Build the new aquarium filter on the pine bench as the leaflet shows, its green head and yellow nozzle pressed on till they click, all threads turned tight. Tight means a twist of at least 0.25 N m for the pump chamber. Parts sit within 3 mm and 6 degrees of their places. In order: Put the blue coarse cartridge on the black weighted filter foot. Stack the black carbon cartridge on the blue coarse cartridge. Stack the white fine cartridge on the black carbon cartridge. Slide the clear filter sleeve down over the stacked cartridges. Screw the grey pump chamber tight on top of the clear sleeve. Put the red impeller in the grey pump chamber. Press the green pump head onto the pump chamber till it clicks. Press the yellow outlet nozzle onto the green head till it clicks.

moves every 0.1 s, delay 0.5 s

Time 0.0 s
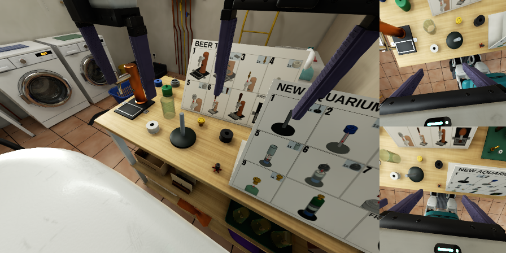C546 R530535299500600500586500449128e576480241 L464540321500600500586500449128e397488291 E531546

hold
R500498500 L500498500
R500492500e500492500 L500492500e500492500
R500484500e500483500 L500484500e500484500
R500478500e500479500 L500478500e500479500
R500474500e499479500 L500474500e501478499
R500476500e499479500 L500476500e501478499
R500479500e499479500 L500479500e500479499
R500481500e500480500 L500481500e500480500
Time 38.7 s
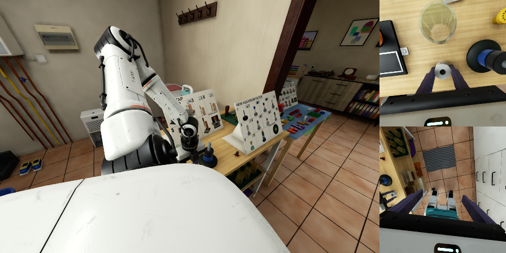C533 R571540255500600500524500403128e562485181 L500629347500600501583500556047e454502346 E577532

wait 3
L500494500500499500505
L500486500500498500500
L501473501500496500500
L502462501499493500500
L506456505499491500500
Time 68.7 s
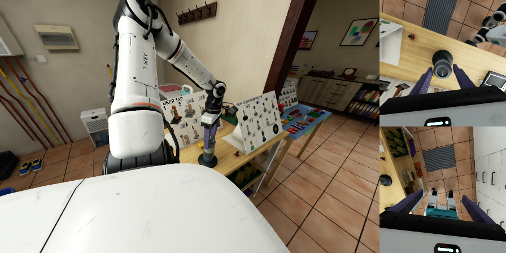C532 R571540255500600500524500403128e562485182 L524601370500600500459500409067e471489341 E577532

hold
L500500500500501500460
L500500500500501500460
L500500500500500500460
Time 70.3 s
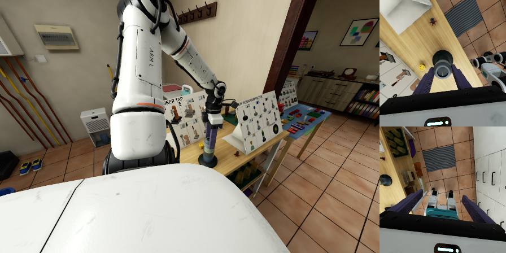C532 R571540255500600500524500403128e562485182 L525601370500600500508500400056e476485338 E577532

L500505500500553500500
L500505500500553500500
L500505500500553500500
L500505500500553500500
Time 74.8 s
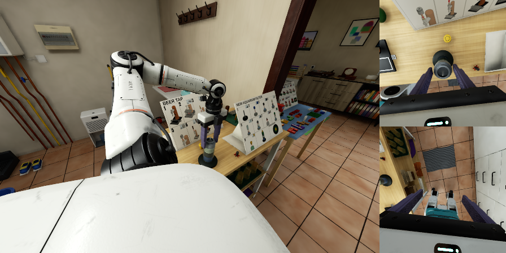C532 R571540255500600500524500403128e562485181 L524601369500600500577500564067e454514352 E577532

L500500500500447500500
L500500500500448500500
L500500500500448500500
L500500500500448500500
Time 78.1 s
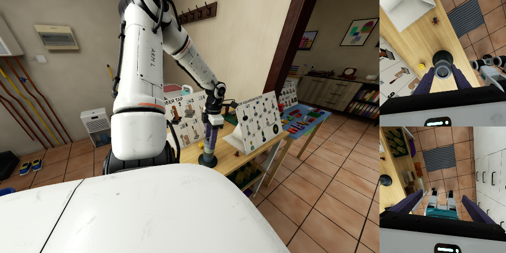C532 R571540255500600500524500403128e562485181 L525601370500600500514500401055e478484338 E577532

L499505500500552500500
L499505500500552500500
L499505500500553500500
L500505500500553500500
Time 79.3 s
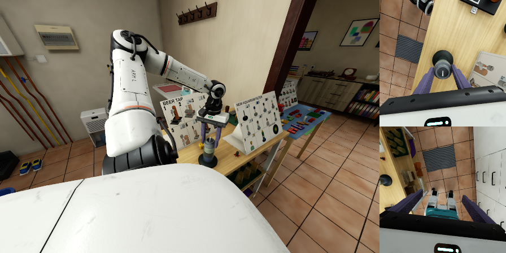C532 R571540255500600500524500403128e562485182 L525601370500600500412500548055e459504349 E577532

L500505500500552500500
L500505500500552500500
L500505500500553500500
L500505500500553500500
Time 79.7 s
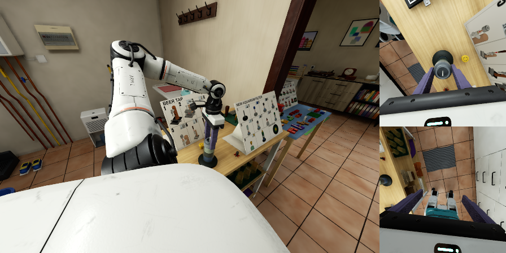C532 R571540255500600500524500403128e562485182 L525602370500600500483500599055e457509351 E577532

L500505500500553500500
L500505500500553500500
L500504500500553500500
L500504500500553500500
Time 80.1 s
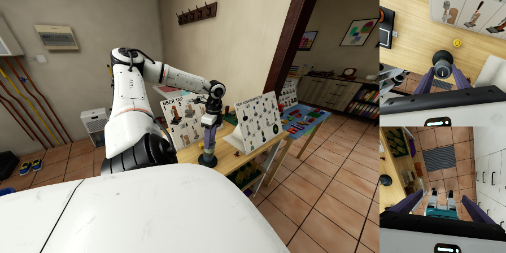C532 R571540255500600500524500403128e562485182 L525602370500600500558500581055e455513352 E577532

L500503500500553500500
L500502500500553500500
L500501500500551500500
L500500500500544500500
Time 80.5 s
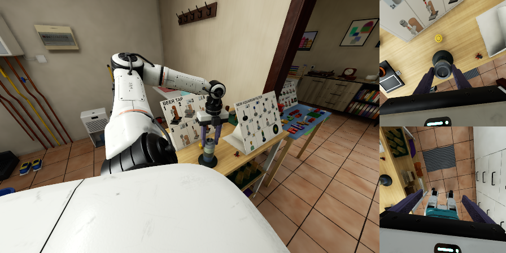C532 R571540255500600500524500403128e562485182 L525602370500600500599500515055e454516353 E577532

L500500500500534500511
L500499500500519500500
hold
hold
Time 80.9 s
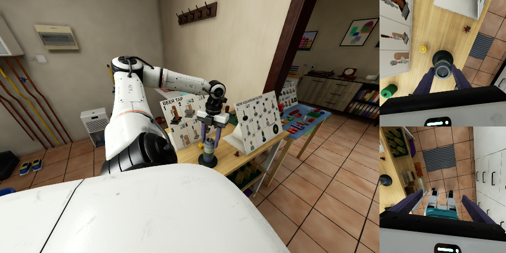C532 R571540255500600500524500403128e562485181 L525602370500600500580500440055e453518353 E577532

hold
hold
L500501500500487500500
L500501500500474500500
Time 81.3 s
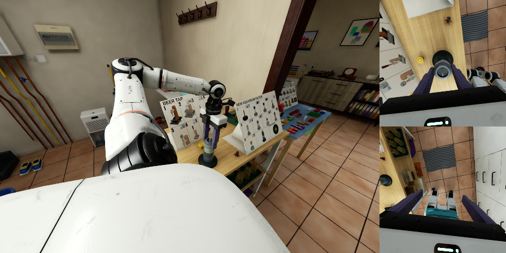C533 R571540255500600500524500403128e562485181 L525602370500600500548500413064e453519353 E577532

L500500500500463500500
L500500500500454500500
L500500500500451500500
L500500500500451499500e500498499
L500500500500450499500
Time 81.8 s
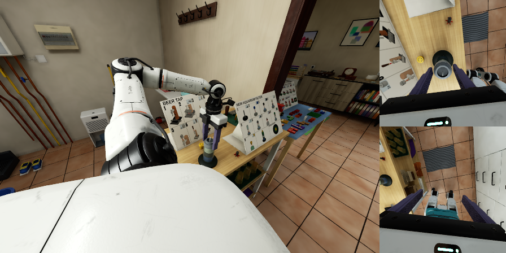C533 R571540255500600500524500403128e562485181 L525602370500600500555500417066e453519353 E577532

L500500500500450500500
L500500500500451500500
L500500500500451500500
L500500499500451500500
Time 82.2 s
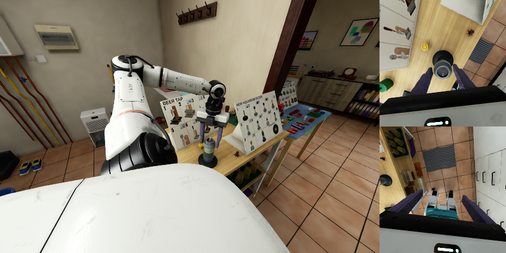C533 R571540255500600500524500403128e562485181 L525602370500600500594500466066e454517353 E577532

L500500500500451500500
L500500500500450500500
L500500500500452499500
L500500500500459499500
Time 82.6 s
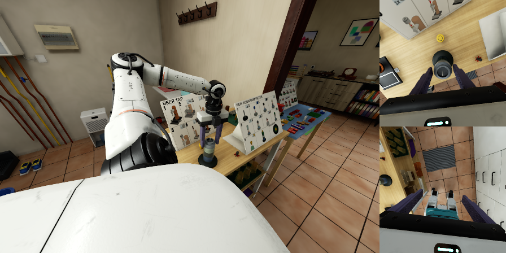C533 R571540255500600500524500403128e562485181 L525602370500600500595500531066e454515352 E577532

L500500500500468500500
L500500500500482500500
L500500500
hold
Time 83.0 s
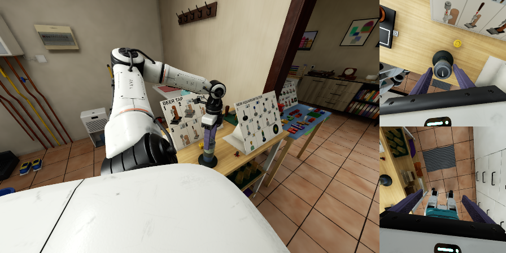C533 R571540255500600500524500403128e562485181 L524602370499600500548500588066e455512352 E577532

L500500500500501500460
L500500500500500500460
L500500500500500500460
hold
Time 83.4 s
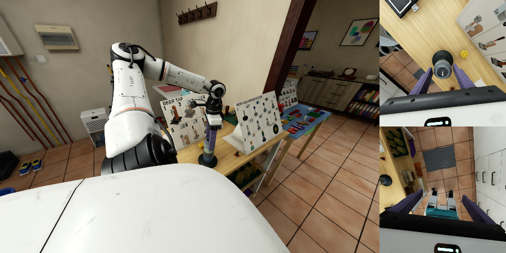C532 R571540255500600500524500403128e562485181 L525602370500600500494500600066e456510351 E577532

L500500500500500500460
L500500500500500500490
L500500500500502500490
L500501500500513500490
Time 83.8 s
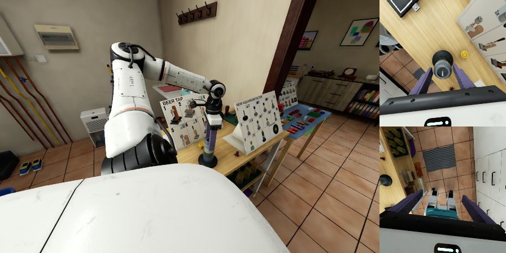C533 R571540255500600500524500403128e562485181 L525601370500600500493500600066e456510351 E577532

L500502500500525500500
L500503500500537500500
L500504500500545500500
L500505500500549500500
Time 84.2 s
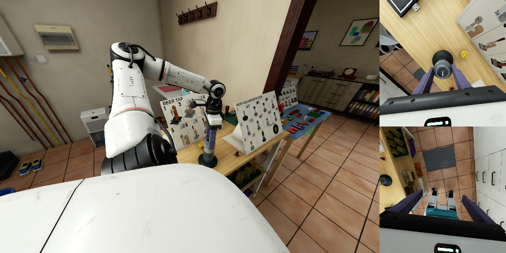C533 R571540255500600500524500403128e562485181 L525601370500600500493500600056e456510351 E577532

L500505500500550500500
L500506500500550500500
L500506500500550500500
L500507500500550500500
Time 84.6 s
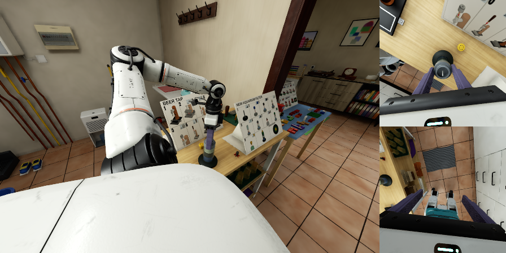C532 R571540255500600500524500403128e562485182 L525602370500600500536500593056e455512352 E577532

L500508500500548500500
L500508500500540500500
L500508500500532500500
L500508500500527500500
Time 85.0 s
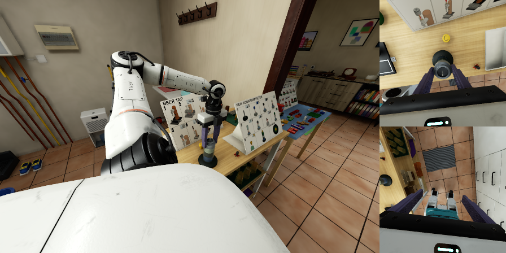C532 R571540255500600500524500403128e562485182 L525602370500600500590500545056e454515353 E577532

L500508500500523500500
L500508500500514500500
hold
hold
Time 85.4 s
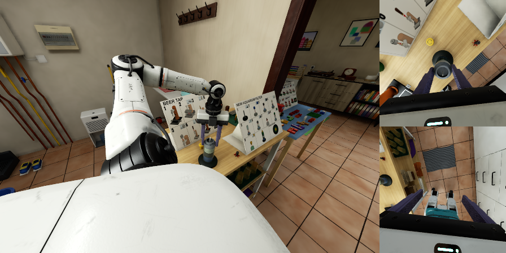C532 R571540255500600500524500403128e562485182 L525602370500600500598500482056e454517353 E577532

L500504500
L500500500500503500516
hold
L500499499
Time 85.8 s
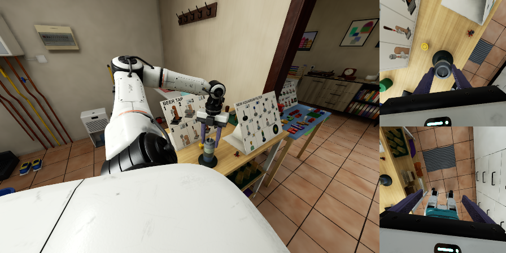C532 R571540255500600500524500403128e562485182 L525602370500600500591500459056e454518354 E577532

hold
hold
L500500501
hold
hold
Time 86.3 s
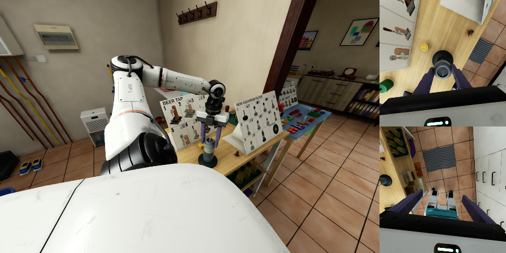C533 R571540255500600500524500403128e562485181 L525602370500600500590500457060e453517353 E577532

hold
L500494500500499500500
L500485500500498500500
L502471501500497500500
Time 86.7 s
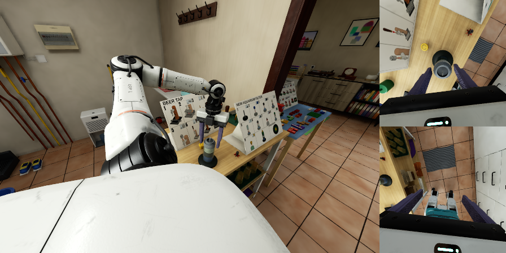C533 R571540255500600500524500403128e562485181 L525601370500600500590500456072e453517353 E577532

L506463501500496500461
L516468503500494500500
L524481505500493501500
L524497506500495501500
L520509505500497500500
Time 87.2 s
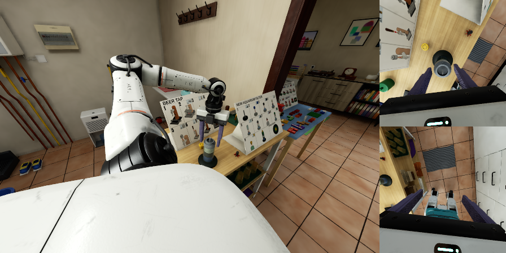C533 R571540255500600500524500403128e562485181 L525599370500600500590500457072e453517352 E577532

L518512504500497499500
L517512504e520548512
L519516506500497500500e530572509
L527526507500496500500e538569503
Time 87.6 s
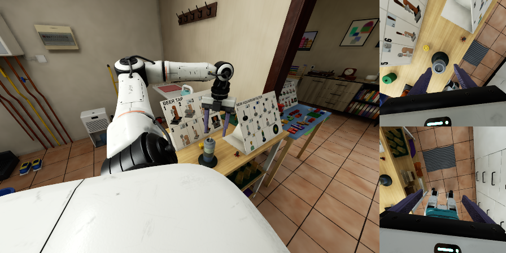C532 R571540255500600500524500403128e562485181 L531585371500600500594500465063e458520355 E577532

L533535507500495500500e538544499
L537536507501496500500e536526497
L537536508502496500500e535522495
L535536508501496500500
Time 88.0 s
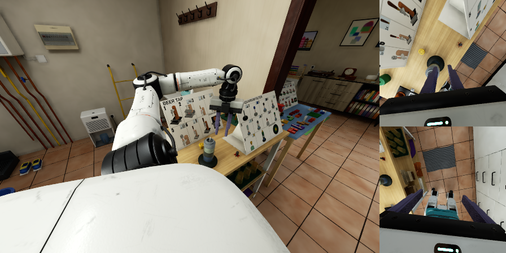C532 R571540255500600500524500403128e562485181 L538588373500600500595500469033e466535361 E577532

L531532508501496499500
L523523506
L514513504502499499500
L507506502
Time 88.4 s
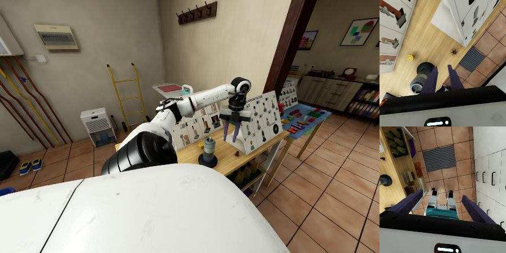C533 R571540255500600500524500403128e562485181 L550600376500600499597500475033e482557361 E577532

hold
L501500501500500500500
L500500501
hold
